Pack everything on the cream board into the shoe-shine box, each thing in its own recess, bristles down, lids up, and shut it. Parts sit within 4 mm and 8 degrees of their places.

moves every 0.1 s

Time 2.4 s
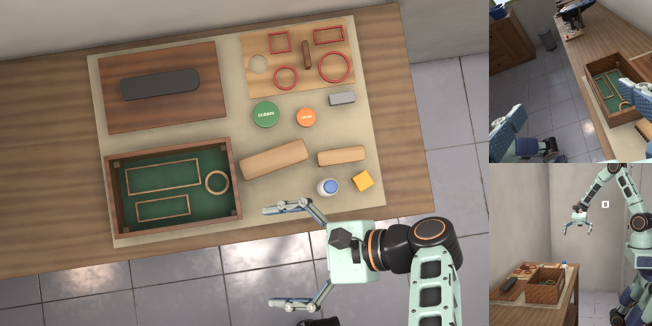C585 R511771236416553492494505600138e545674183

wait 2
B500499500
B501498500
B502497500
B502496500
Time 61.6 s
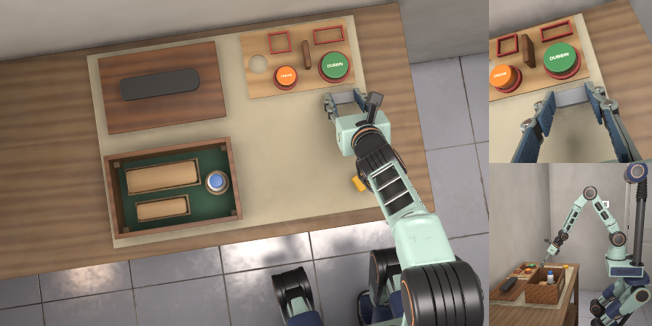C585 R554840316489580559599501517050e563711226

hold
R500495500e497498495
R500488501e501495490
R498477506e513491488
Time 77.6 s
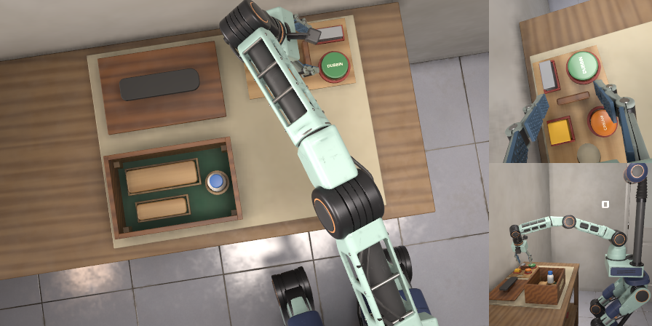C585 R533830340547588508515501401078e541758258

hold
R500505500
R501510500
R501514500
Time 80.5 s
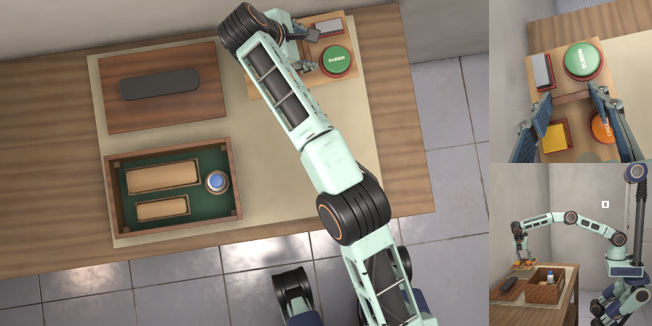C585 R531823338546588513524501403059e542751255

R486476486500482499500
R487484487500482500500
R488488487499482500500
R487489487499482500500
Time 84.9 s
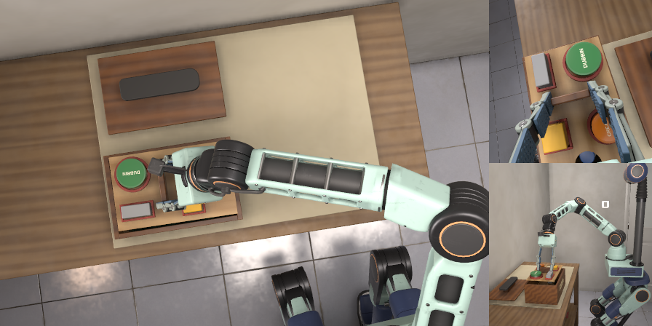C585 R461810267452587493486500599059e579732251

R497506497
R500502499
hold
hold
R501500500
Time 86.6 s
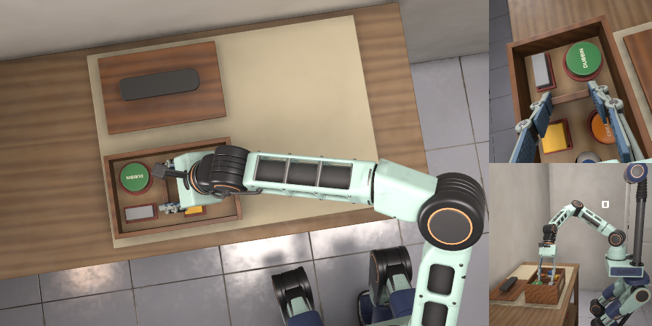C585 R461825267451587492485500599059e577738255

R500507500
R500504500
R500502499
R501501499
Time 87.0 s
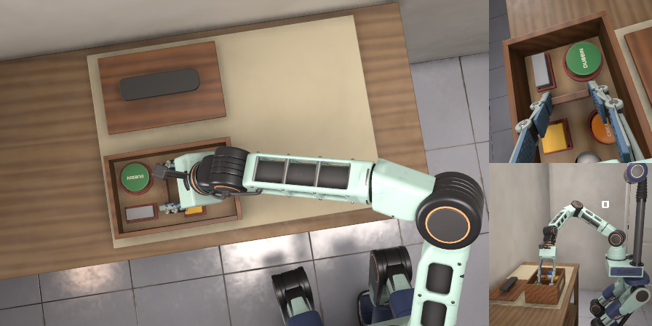C585 R461826267451587493486500599059e576738255

hold
hold
R500501500500500500510
hold
hold
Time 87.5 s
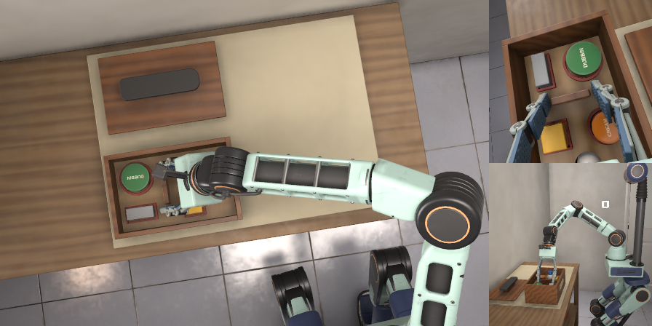C585 R461827267451587493486500599069e576738255

R500500500
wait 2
R500494500e500495496
R500486501
R500475506500500501500
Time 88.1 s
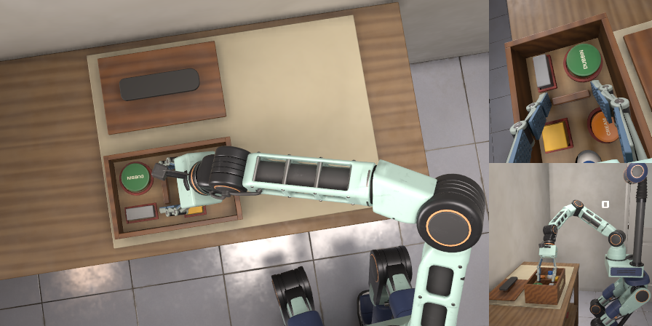C585 R461824267451587493486500599069e576737254

R499467515500500503500
R498469530499500505500
R497478543499499506497
R497489552499500507500
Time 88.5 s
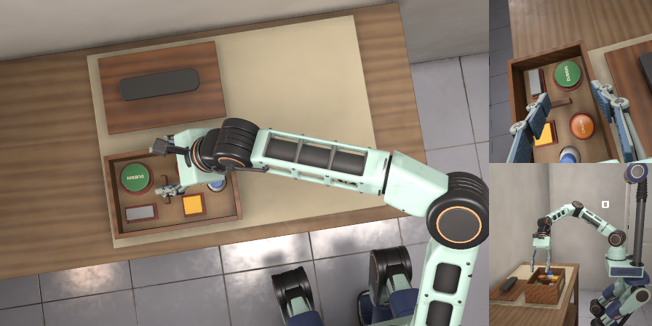C585 R460811279446584492485500599068e580741257

R496497555499500508500
R496505553499500508500
R495511553499500507500
R496516553500501507500
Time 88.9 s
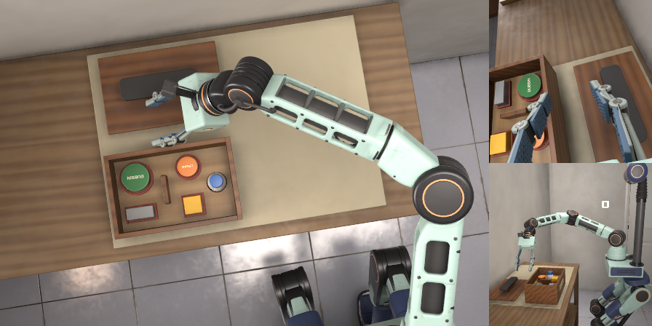C585 R458812303437577489484501599066e577757265

R496521550500501507500
R497523541500501507500
R497525531500501505500
R498521519
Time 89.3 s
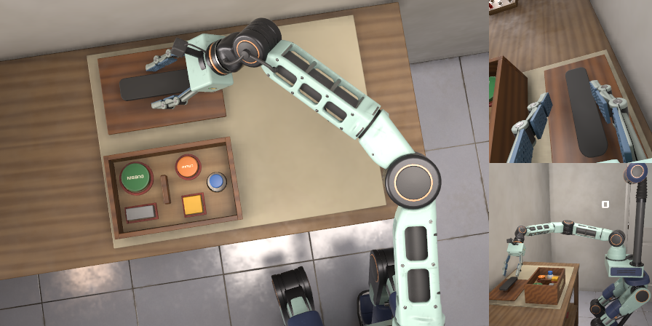C585 R457822321430571488485501599066e570773269

R499516509501500501500
R500508502
hold
R500500500500501500500
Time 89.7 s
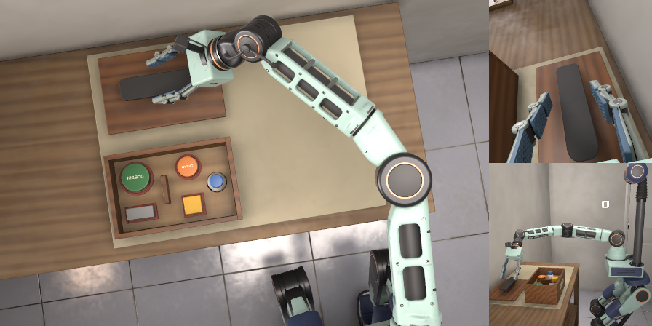C585 R457827323429570489484500599066e568777269

hold
R500501500
R500505500
R500509500
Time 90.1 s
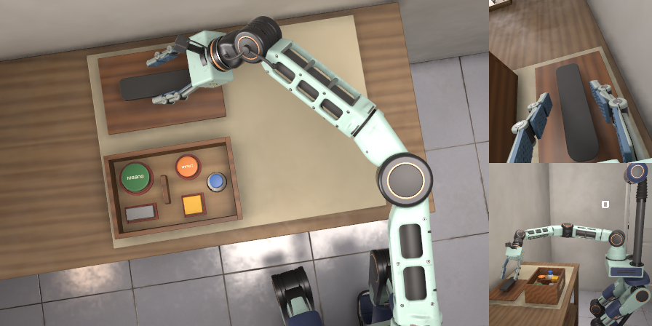C585 R457827323429570489485500599066e569777269

R500513501
R500514500
R500513500
R500510500
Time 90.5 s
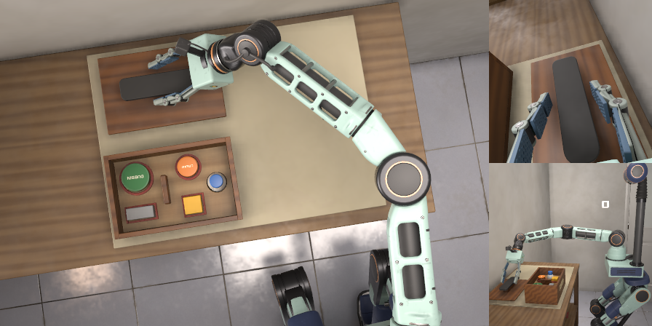C585 R457833323429570489485500599066e569780269

R500507500
R500504500
hold
hold
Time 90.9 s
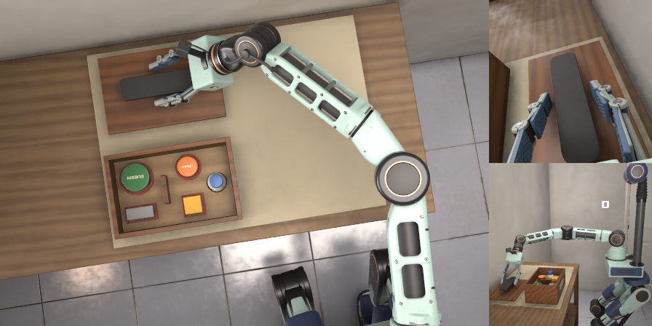C585 R457835324429570489485500599066e569781270

R500500500499500500460
R500500500499500500460
R500501500500500500460
R500500500500500500460
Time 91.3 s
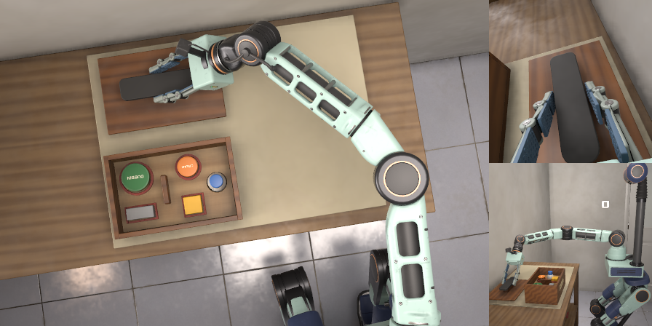C585 R457835323429570489485501599048e569781270

R500500500500500500460
R500500500500500500490
R500500500500500500490
R500500500500500500490
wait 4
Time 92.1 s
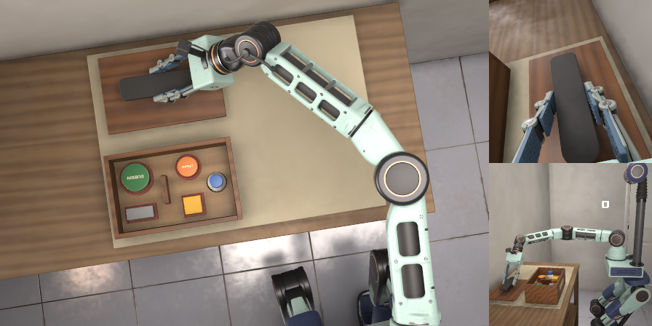C585 R457835324429570489485501599047e569781270

R500495500e500492499
R500487500e501488498
R500472500
R500462500
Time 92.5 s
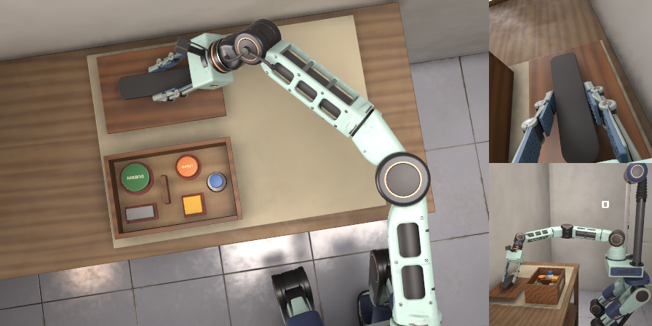C585 R457830323429570489485501599047e568777269

R501454496
R502449490
R504453476
R506464463
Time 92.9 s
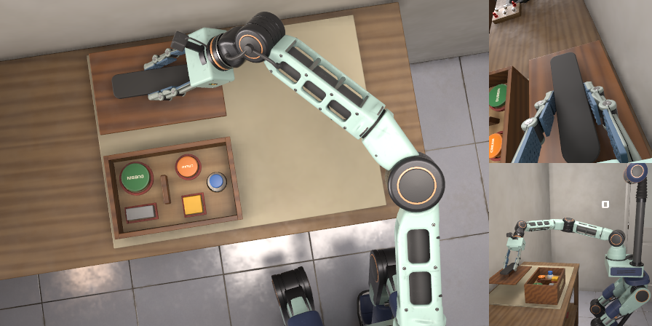C585 R458810318430570489485501599047e572765267

R507476455
R508483451
R509490448e533484490
R509493447e530487490
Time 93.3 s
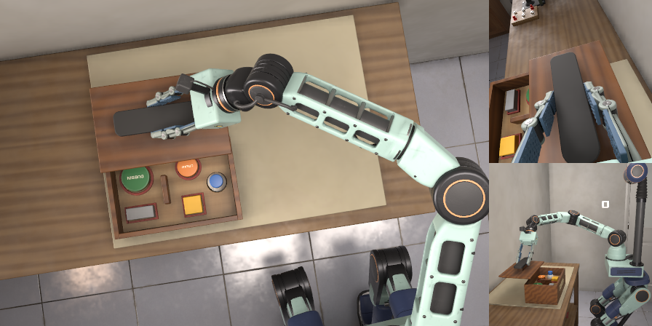C585 R461802297429570490486500599047e588755263

R509498447
R508501449
R507505454
R506508463
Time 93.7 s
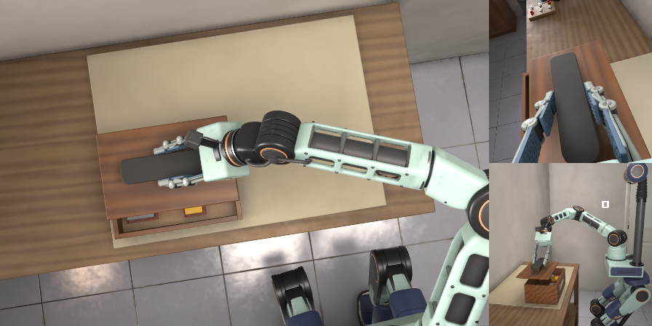C585 R465803275429570490486500599047e598747257

R504509476
R503507487
R502504495
hold
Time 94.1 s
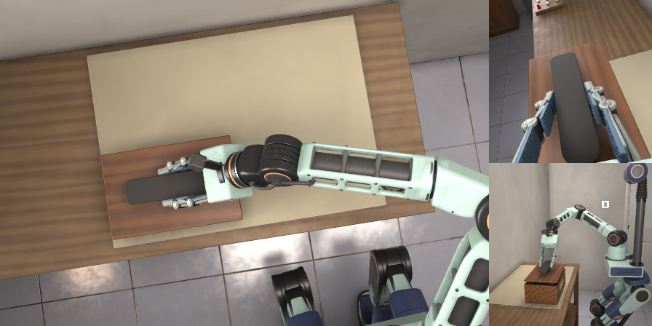C585 R466807268429570489485501599047e600745256

hold
hold
R499500501
R499502501
R500504501
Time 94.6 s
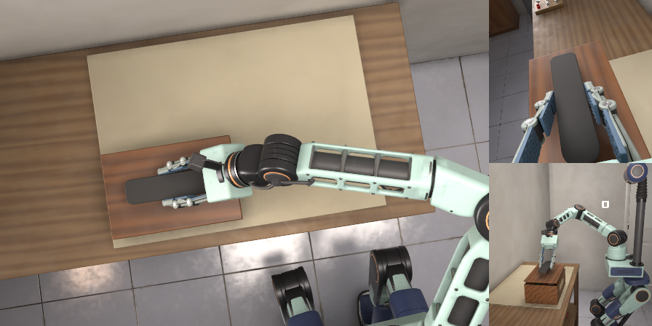C585 R465808268430570489485501599047e599746256

R500504500
R500504499
R500505499
R501505500
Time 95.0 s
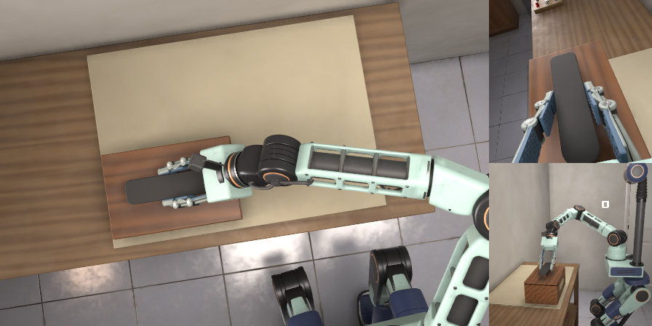C585 R465810268429570489485501599047e599747257

R501504500
R500503500
hold
hold
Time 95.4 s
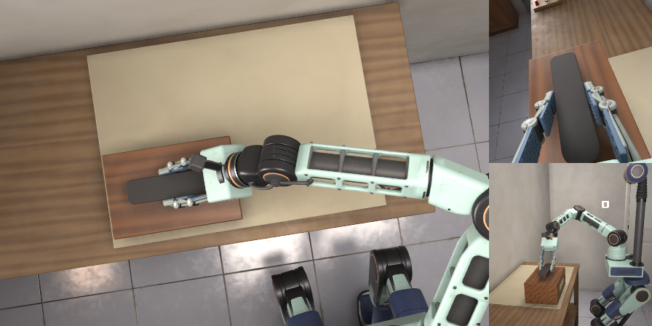C585 R465811268430570489485501599047e599747257

R500501500500500501510
hold
hold
hold
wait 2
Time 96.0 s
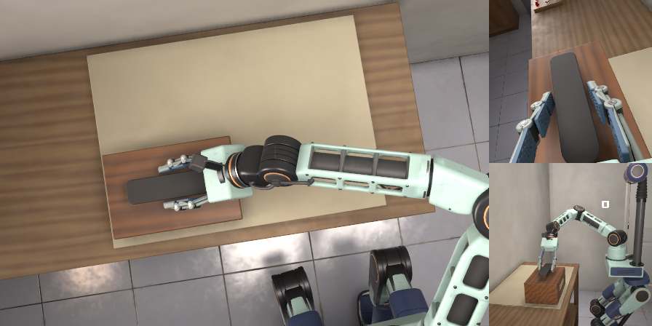C585 R465811268429570489485501599058e599748257

R500494500
R501486499
R505475498
R510467496500500500540
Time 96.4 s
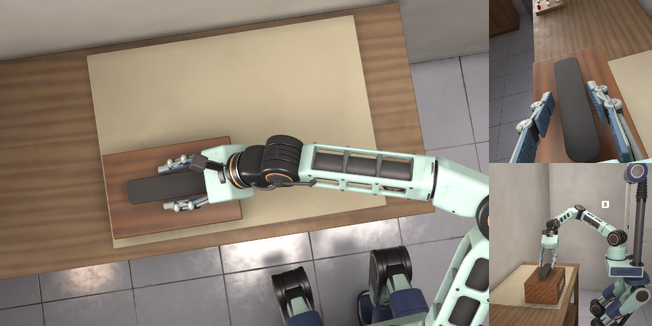C585 R466805268429569489485500599058e601745255

R520460493500500500540e519484483
R527458490500500500540e525484479
R528464489500500500533e527494483
R526472490e525505490
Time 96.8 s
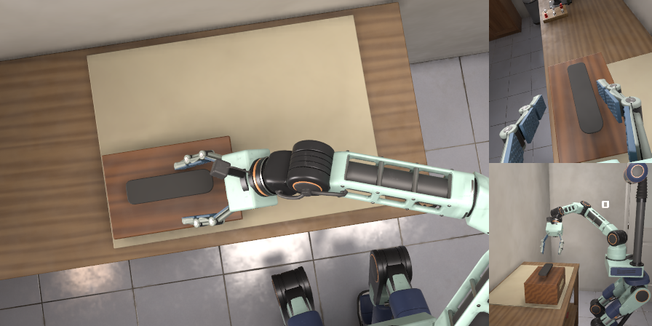C585 R477788264429570490486500599094e611740247

R520486493499499500500e519510496
R513497495
hold
R501501499
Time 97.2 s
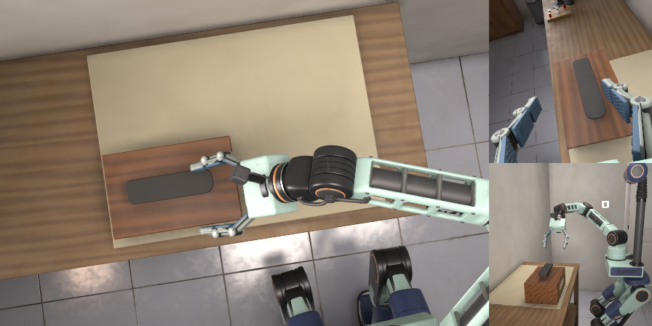C585 R483785261429569489485500599101e617742246

hold
hold
hold
hold
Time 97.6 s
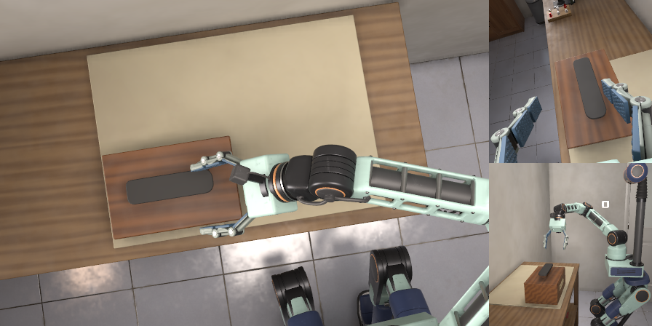C585 R483785261429569489485501599101e617742246

hold
hold
hold
hold
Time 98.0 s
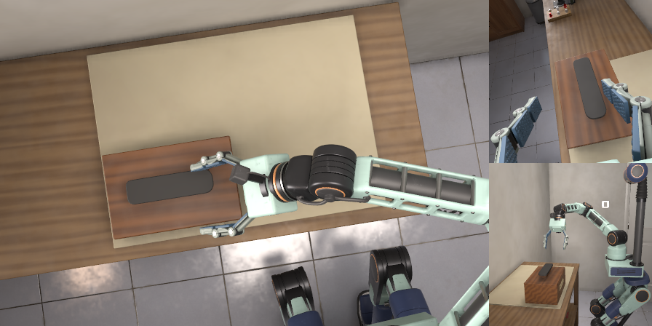C585 R483785261429569489485501599101e617742246

done
